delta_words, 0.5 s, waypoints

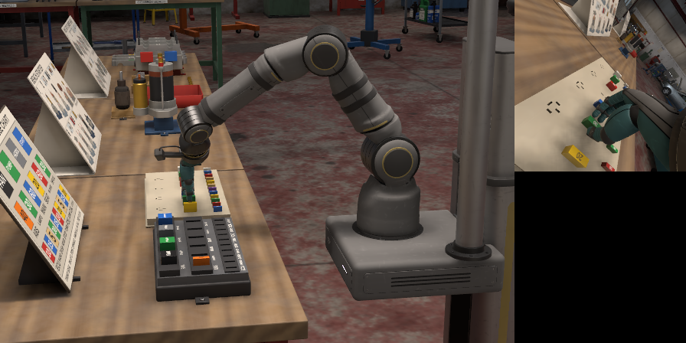R -163 603 1847, 0 100 0, -13 0 99, 17, tips 13 25 104, 20 54 105, 5 54 105. Base. Camera 628, 0 29 96, 100 1 0

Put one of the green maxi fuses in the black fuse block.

R right 0 close 17t500508500i500491500m500490500 B500500500
